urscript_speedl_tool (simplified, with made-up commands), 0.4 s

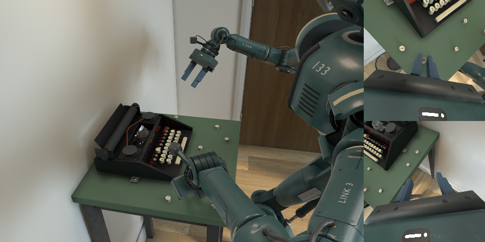R 14 543 1039, -58 73 -36, -54 -1 84, 60. L 5 601 543, -15 84 53, 89 -13 45, 13. Base. Camera 1444, -2 58 82, 100 3 0

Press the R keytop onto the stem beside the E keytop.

right: speedl(in_tool([0.000, 0.000, 0.000, 0.00, 0.00, 0.00]), a=5)
right: rq_move(117)
left: speedl(in_tool([0.121, 0.002, 0.031, 0.67, -0.47, -1.36]), a=5)
left: rq_move(255)
set_base([0.000, 0.000, 0.000])
